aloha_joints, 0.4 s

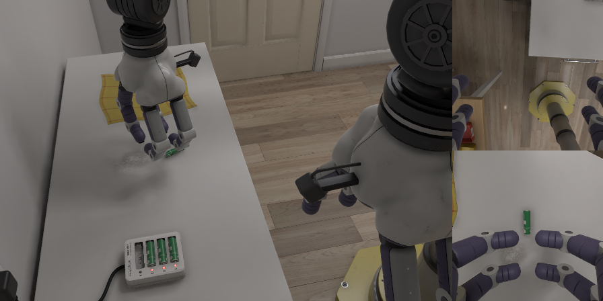R joints 105 23 -105 75 105 -83 -61, 831 -176 894, 4 1 -100, -36 93 0, 24, tips 29 -25 211, 29 24 210, -29 24 210, -29 -24 210. L joints 118 47 -97 109 -68 97 -28, 602 306 1049, 0 0 -100, 0 -100 0, 202, tips 29 117 235, 29 -117 235, -29 -117 235, -29 117 235. Torso joints 526. Camera 839 548 1526, -16 -71 -68, -97 24 -2
[2.058, 0.818, -1.685, 1.900, -1.180, 1.691, -0.483, 1.00, 0.029, 0.117, 0.235, 0.029, -0.117, 0.235, -0.029, -0.117, 0.235, -0.029, 0.117, 0.235, 1.835, 0.395, -1.826, 1.314, 1.824, -1.456, -1.057, 0.12, 0.029, -0.025, 0.211, 0.029, 0.024, 0.210, -0.029, 0.024, 0.210, -0.029, -0.024, 0.210, 0.526]

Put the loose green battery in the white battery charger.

[2.059, 0.818, -1.685, 1.900, -1.179, 1.692, -0.483, 1.00, 0.029, 0.117, 0.235, 0.029, -0.117, 0.235, -0.029, -0.117, 0.235, -0.029, 0.117, 0.235, 1.809, 0.395, -1.855, 1.324, 1.811, -1.409, -1.052, 0.12, 0.029, -0.025, 0.211, 0.029, 0.025, 0.210, -0.029, 0.025, 0.210, -0.029, -0.025, 0.210, 0.525]
